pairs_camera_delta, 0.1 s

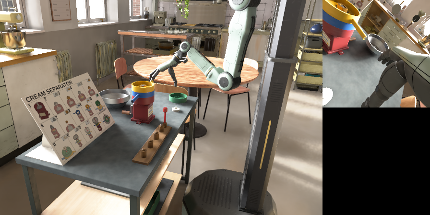R 13 -147 1572, -8 92 38, -100 -7 -5, 115, tips 19 -20 144, 27 133 144, 5 134 146, -16 134 141. Base. Camera 599, 3 -93 -38

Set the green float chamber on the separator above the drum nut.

position x=+37 y=+11 z=+36 rotation rx=-0.2 ry=+0.2 rz=-0.5 grip=-1 thumb thumb_x=+0 thumb_y=+0 thumb_z=+0 index index_x=+0 index_y=+0 index_z=+0 middle middle_x=+0 middle_y=+0 middle_z=+0 ring ring_x=+0 ring_y=+1 ring_z=+0 | base forward=+0 left=+0 turn_left=+0.0
